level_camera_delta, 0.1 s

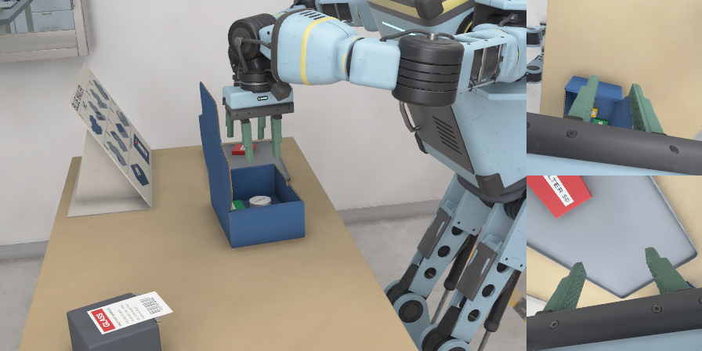R -76 601 1849, -6 98 -20, 92 -2 -38, 75. L -23 449 1266, 1 100 0, -97 1 -25, 39. Base. Camera 1487, -2 36 93, 100 5 0

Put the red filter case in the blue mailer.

R494511549499485502500 L500500500 B500500500
